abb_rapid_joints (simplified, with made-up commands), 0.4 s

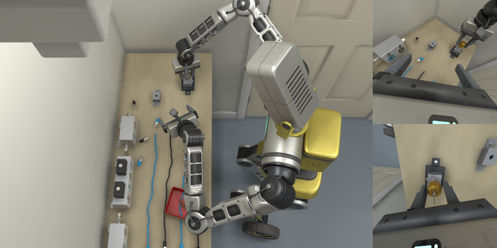R joints -60 138 33 95 -67 55 95, 467 -293 79, 1 0 -100, 87 49 1, 41. L joints 54 25 -57 118 -136 70 26, 457 -46 191, 50 -62 -61, -78 -63 0, 110. Torso joints 392. Base. Camera 210 546 1559, 13 -38 -92, -98 -21 -5
T_ROB_R: MoveAbsJ [-60.0,137.9,33.2,94.8,-66.7,54.8,95.0], v10, fine, tool0;
T_ROB_R: g_MoveTo 40.6;
T_ROB_L: MoveAbsJ [54.0,25.0,-56.7,118.4,-136.2,69.5,25.6], v10, fine, tool0;
T_ROB_L: g_MoveTo 110.0;
Set_torso [391.9];
Set_base [0.0,0.0,0.0];

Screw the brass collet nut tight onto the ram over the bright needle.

T_ROB_R: MoveAbsJ [-62.7,135.1,38.5,94.9,-70.9,58.1,47.4], v60, fine, tool0;
